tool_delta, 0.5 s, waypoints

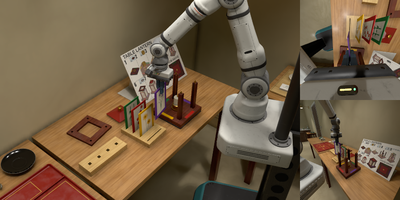R 53 947 1299, 4 100 -3, -87 5 49, 2. Base. Camera 1193, 0 61 79, 100 0 0

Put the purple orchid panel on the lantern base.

R376499408498497434498 B500500500
